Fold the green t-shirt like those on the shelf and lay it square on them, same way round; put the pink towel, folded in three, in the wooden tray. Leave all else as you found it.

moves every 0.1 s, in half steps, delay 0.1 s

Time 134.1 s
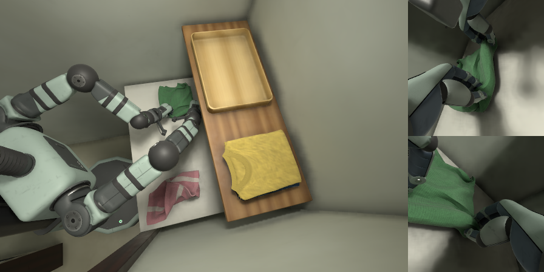C571 R508731362503599516514484598004t514532603i518551605m504547606r489544602e484644279 L478731353509599514446517417003t513464605i517448605m504450605r490454602e413647343

R489466488507508498500 L484468497507510495500
R485470484507510498500 L481472497505510494500
R483472480507510498500 L479474497505510494500
R482476478507510498500 L477476498507510495500
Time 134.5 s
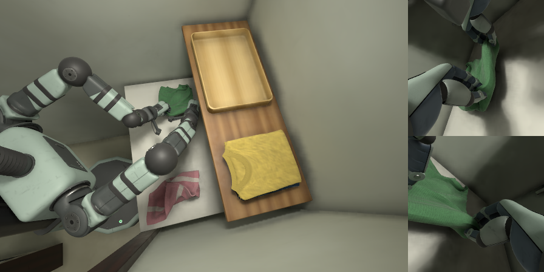C571 R506724359505597522521478595004t514532603i518551605m504547606r489544602e483635274 L475724353515597518441523423003t513464605i517448606m504450605r490454602e409639345

R482478478507510498500t501517493 L477478496507508495500
R480478477507508498500 L477478496505508494500
R480478477507508498500r500499500 L477478496504508496500e486478504
R480478477507508498500 L477480496505508497500e486476501
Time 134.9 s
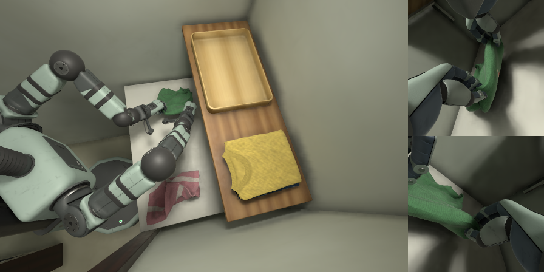C571 R503720355508596526526473593004t514533603i518551605m504547606r489544602e483630271 L471719352519596520437528427003t513464605i517448606m504450605r490454602e407635346

R480478477507508498500 L479478497505508497500e485478502
R480478477507508498500 L480476498505510494500
R480476480507508498500 L481476497505510494500
R482474484505508497500 L481474497504508496500
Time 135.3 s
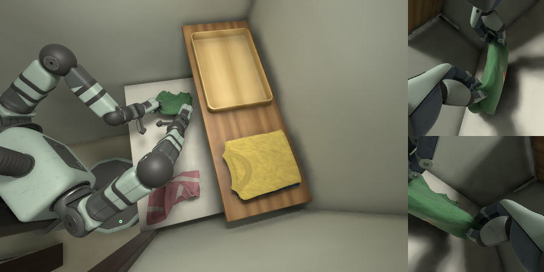C571 R499714349511594531532467589004t514533603i518551605m504547606r489543602e481624265 L466714352524594523433534434003t513464605i517448606m504450605r490454602e402629347

R482472484505508497500 L483472498504508496500
R482470484504508498500 L484472497504508496500
R485470484504508498500 L484472497503508497500
R485472484503508497500 L486470498503508497500
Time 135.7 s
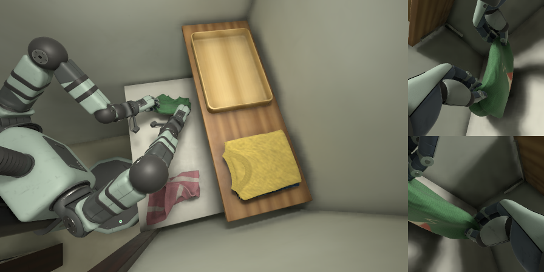C571 R496708346515593534536463585004t514533603i518551605m504547606r489543602e478619262 L464708351528593524430537439003t514464605i517448606m504450605r490454602e397624348

R484472485503508497500 L486470498503508497500
R484470485504508498500 L486470498503508497500
R484470485504508498500 L486472498501508496500
R484470485504508498500 L486472498501508496500
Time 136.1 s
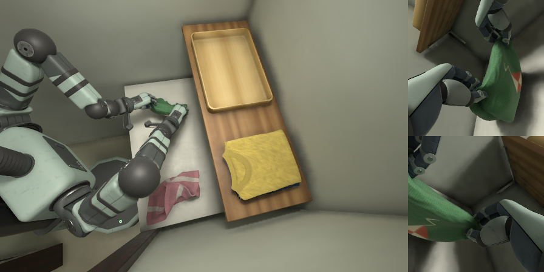C571 R493702343518592535541460582004t514533603i518551605m504547606r489543602e474613259 L461702351532592524428540444003t514464604i517448606m504450605r490454602e391620350

R485470487504508498500 L486470498503508497500
R485468487503508497500 L487468499504508496500
R485468487503508497500 L489468498504508496500
R485468487505508497500 L489470498503508497500
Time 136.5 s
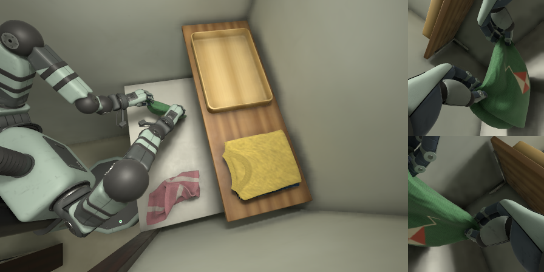C571 R490695340522590537545457578004t514533603i518551605m504547606r489543602e468608257 L459695351536590524425544449003t514464604i517448606m504450605r490454602e384616352

R487470488505506497500e481484491 L489470498503508497500
R487468488504506498500e478484491 L489468498501508496500
R488468489504508498500e473482494 L491468498501508496500
R487472491503508497500e473484497 L493472499503506497500
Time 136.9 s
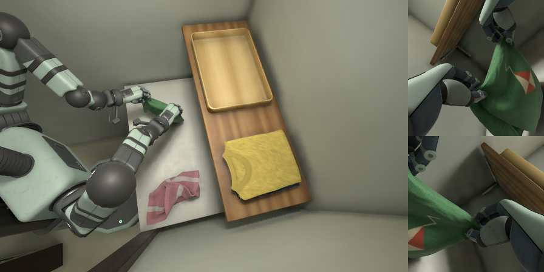C571 R488689338525589539548454575004t514533603i518551605m504547606r489543602e464605255 L457689351540589523424546454003t514464604i517448606m504450605r490454602e378614354

R488476492503506497500e476488497 L493478499503506497500
R493482493501504499500e481490497 L494482497
R496488496e487494499 L496486499501502499500
R497492497e494496500 L499492499
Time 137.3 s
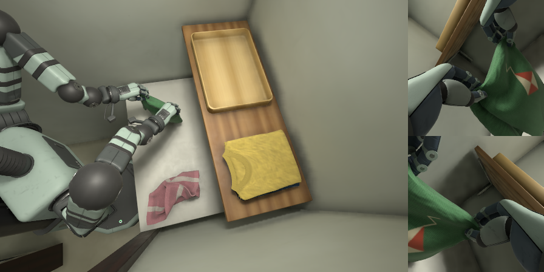C571 R486685337527588539550453572004t513533603i518551605m504547606r489543602e458601254 L456685351542588523423548458003t514464604i517448606m504450605r490454602e371613356

hold
hold
hold
R499498499503502500500
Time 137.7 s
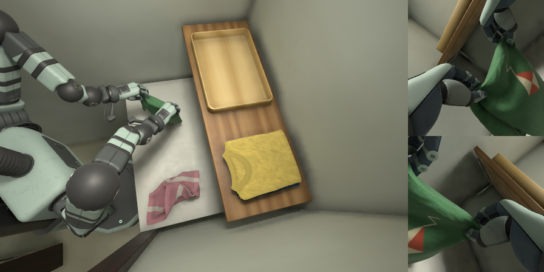C571 R486685337527588539550453572004t513533603i518551605m504547606r489543602e457601254 L456684351542588523423548458003t514464604i517448606m504450605r490454602e371613357

hold
R499500499500500500500 L497500497
hold
hold
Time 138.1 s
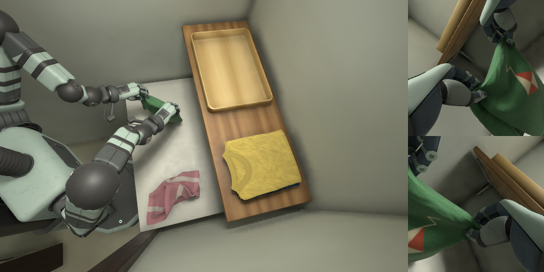C571 R486685337528588539550452572004t513533603i518551605m504547606r489543602e457601254 L456685351542588523423548458003t514464604i517448606m504450605r490454602e372613356

hold
R497498497
hold
hold
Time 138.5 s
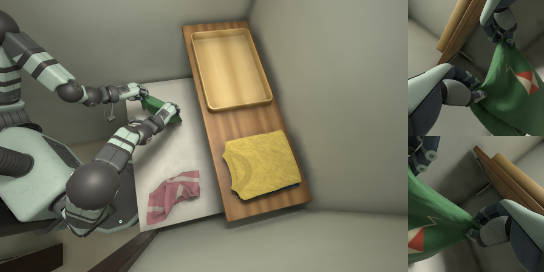C571 R486685337527588539551452572004t513533603i518551605m504547606r489543602e457601254 L456685351542588523423548458003t514464604i517448606m504450605r490454602e372613356

hold
hold
hold
R499498499
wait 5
R499496499 L499496499
R499488499e503492500 L499488499e499498507
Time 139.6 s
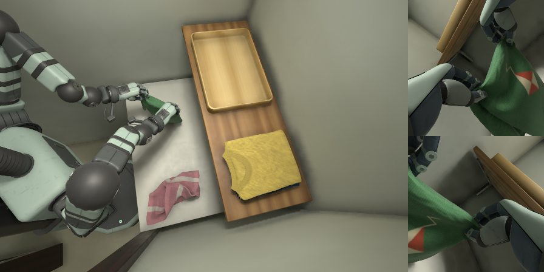C571 R486684337528588539551452572004t513533603i518551605m504547606r489543602e457601254 L456684351542588523423548458003t514464604i517448606m504450605r490454602e371613356

R499478499e503482503 L497478497e500486508
R499468499e504470504 L497470497e502472504
R499460499e503464503 L500460497e500464503
R499452499e500458497 L500452497e496458502
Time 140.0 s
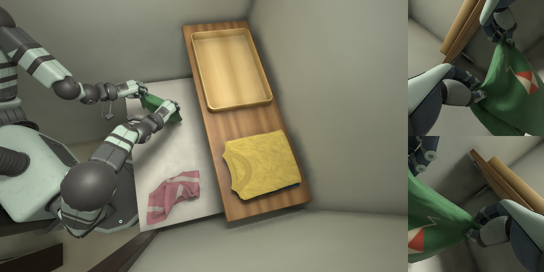C571 R486679337528588539551452572004t513533603i518551605m504547606r489543602e457597254 L456679351542588523423548458003t514464604i517448606m504450605r490454602e371609357

R499448499e497456495 L497446497e492456500
R497452497e500458497 L497452497e496458502
R497458497e503460503 L499458499e500462503
R499460499e503462503 L499460499e500462503
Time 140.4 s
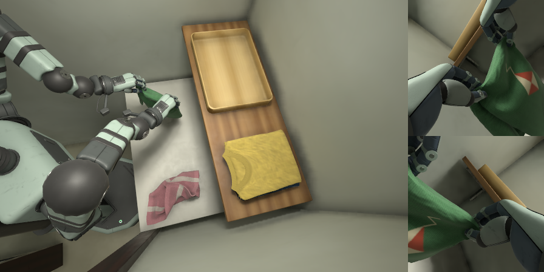C571 R485669337528588539550452572004t513533603i518551605m504547606r489543602e457587253 L456669350542588523423548458003t514464604i517448606m504450605r490454602e370600357

R500458500e501462501 L499458499e499462501
R499458499e501462501 L499460499e500462503
R497460497e504462504 L499462499e503462503
R497460497e503460503 L497460497e501462501
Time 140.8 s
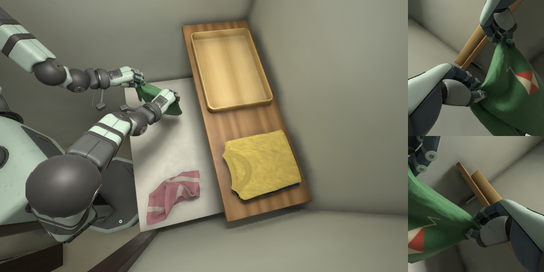C571 R486660337528588539550452572004t513533603i518551605m504547606r489543602e457579253 L456660351542588523423548458003t514464604i517448606m504450605r490454602e370591357

R499460499e502462504 L498460496e500462503
R499458499e501462501 L499458499e500462503
R499460499e503462503 L499460499e500462503
R499458499e503462503 L499458499e500462503
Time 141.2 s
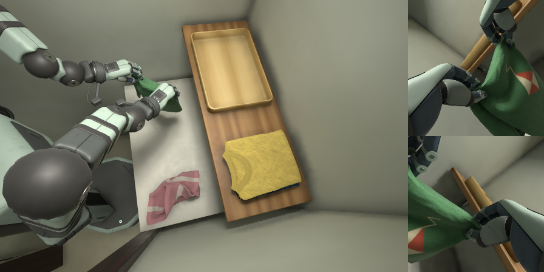C571 R486651337527588539551452572004t513533603i518551605m504547606r489543602e457570253 L456651351542588523423548458003t514464604i517448606m504450605r490454602e370582357

R499458499e503460503 L497458497e500462503
R499456499e501460501 L499456499e499460501
R497458497e501462501 L499460499e500462503
R497460497e503462503 L497460497e500462503
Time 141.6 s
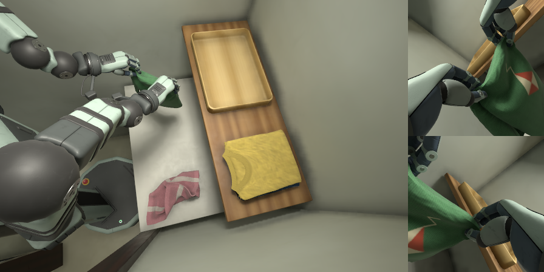C571 R486642337528588539551452572004t513533603i518551605m504547606r489543602e457561253 L456642351542588523423548458003t514464604i517448606m504450605r490454602e370573357

R499460499e503462503 L497460497e500462503
R499460499e503462503 L499460499e500462503
R499462499e503462505 L499462499e503464503
R499468499e505464510 L498466496e507466504
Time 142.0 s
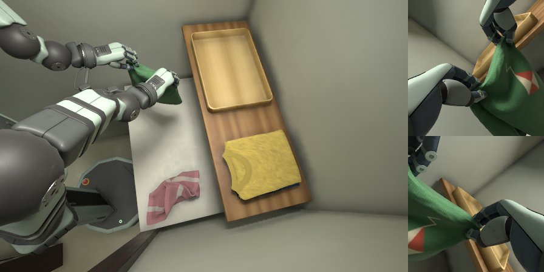C571 R486633337528588539550452572004t513533603i518551605m504547606r489543602e457552253 L456634351542588523423548458003t514464604i517448606m504450605r490454602e370564357

R500476497e506470511 L498476496e509472505
R497486497e505484507 L499488499e504486504
R497496497
hold
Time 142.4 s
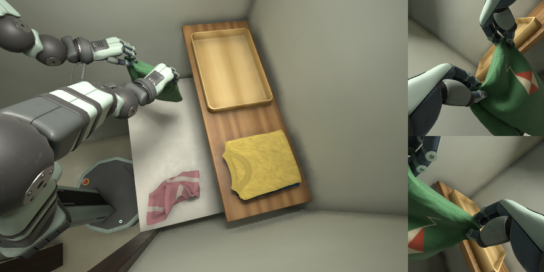C571 R486630337527588539550452572004t513533603i518551605m504547606r489543602e458546254 L456630351542588523423548458003t514464604i517448606m504450605r490454602e372558357

R499496499
hold
hold
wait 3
B500501498
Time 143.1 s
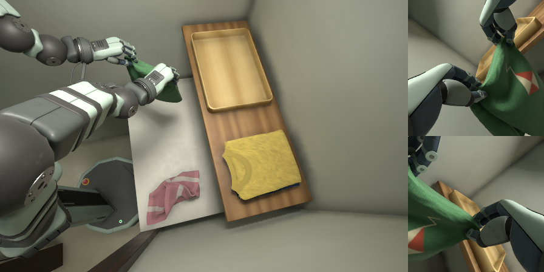C571 R486630337528588539550452572004t513533603i518551605m504547606r489543602e457546254 L456630351542588523423548458003t514464604i517448606m504450605r490454602e372558357

B499502491
B499505481
B499509470
B498512461
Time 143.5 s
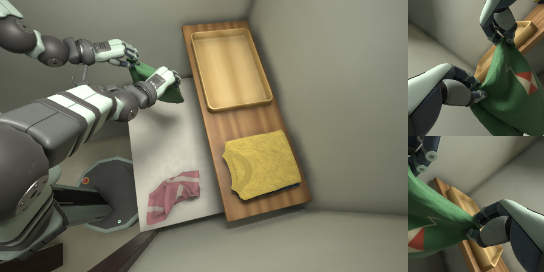C571 R488630332530588538554452569004t513533603i518551605m504547606r489543602e455546251 L459630347543588520421548462003t514464604i517448606m504450605r490454602e375558358

B497513453
B497515445
B497518437
Lt501479490 B497520432
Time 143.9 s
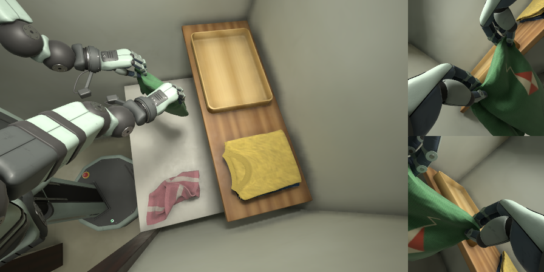C571 R492629319534588533563452561004t513533603i518551605m504547606r489543602e449546245 L465629338546588514416548473002t514464604i517448606m504450605r490454602e382558360

B497521427
B497522424
Rm500491496 B497523421
B497523420
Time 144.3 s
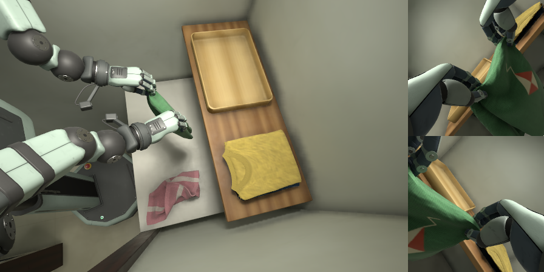C571 R494630295542588523577452543004t513533603i518551605m504548606r489543602e433546232 L474630320548588502412548496002t514464604i517448606m504450605r490455602e400558362

B497522421
B497522423
B497521425
B497520430
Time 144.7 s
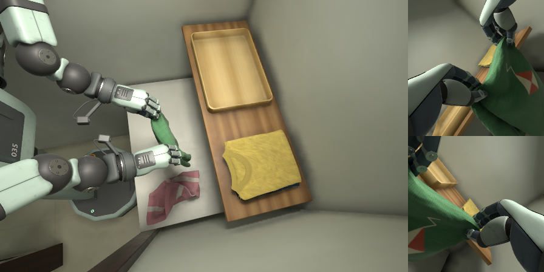C571 R491630272546588513585452523004t512533603i518551605m503548606r489543602e417546226 L477630301547588491414548516002t515464604i517448606m504450605r490455602e416558360

B497519435
B497517441
B498514450
B498512458
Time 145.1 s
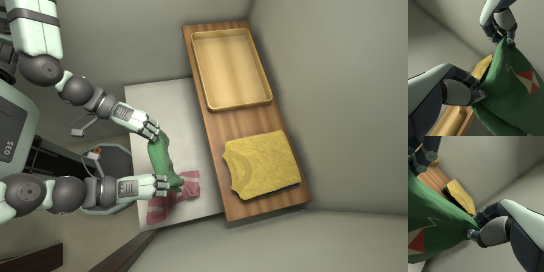C571 R486629257548588505587452509004t512533603i518551605m503548606r489543602e406546224 L477629288545588483418548530002t515463604i517448606m504450605r490455602e425558357

B498509467
B499506477
B500504487
hold
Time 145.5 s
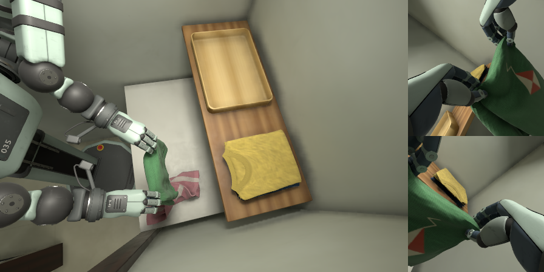C571 R482629249548588501588452501004t512533603i518551605m503548606r489543602e398546224 L476629281543588479421548538002t515463604i517448606m504450605r490455602e432558353

hold
hold
hold
hold
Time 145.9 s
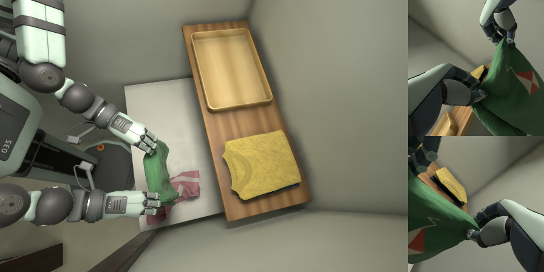C571 R482630249548588501588452501004t512533603i518551605m503548606r489543602e398546224 L476630281543588479421548538002t515463604i517448606m504450605r490455602e431558353

hold
hold
hold
hold
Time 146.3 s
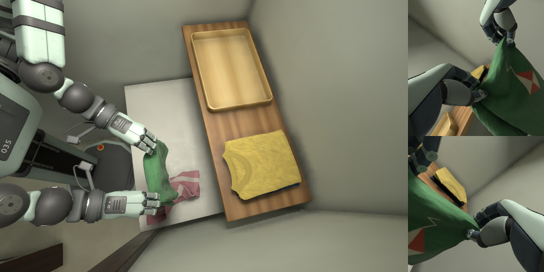C571 R482629249548588500588452501004t512533603i518551605m503548606r489543602e398546224 L476629281543588479421548538002t515463604i517448606m504450605r490455602e431558353

R500492500 L500494500
R503486500 L501486499
R507478498 L505478497
R508470497 L508472497501502501500
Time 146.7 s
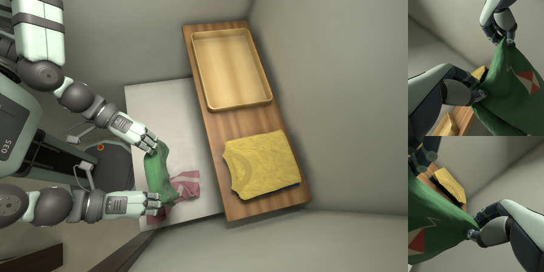C571 R483627249548588500588452501004t512533603i518551605m503548606r489543602e397546223 L477627281543588479421548538002t515463604i517448606m504450605r490455602e431558355

R512464495500498503500 L510464495
R515460495 L512458495
R515458495 L514458494501500501500
R515458495 L514458494
